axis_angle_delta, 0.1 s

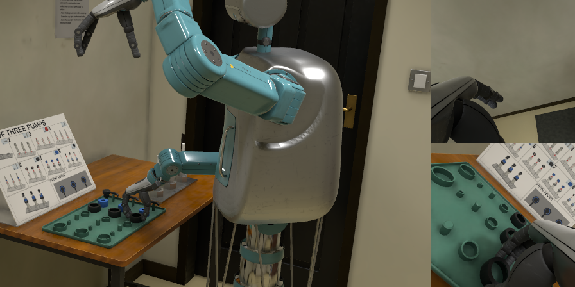R 363 -269 23, 0 0 -100, 87 -50 0, 38, tips 15 19 124, 22 72 126, 4 71 125. L 433 224 605, 0 0 -100, -100 0 0, 96, tips 15 12 123, 21 -106 124, 4 -106 125. Base. Camera 357 1535 761, -13 -96 -26, -99 11 7

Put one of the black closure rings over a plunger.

right position: 0.0 0.0 0.2; gripper: 2.2; thumb: 0.1 1.2 -0.2; index: -0.1 -0.7 -0.1; middle: 0.0 -0.2 -0.1
left position: 0.0 0.0 0.0
base: 0.0 0.0 0.0
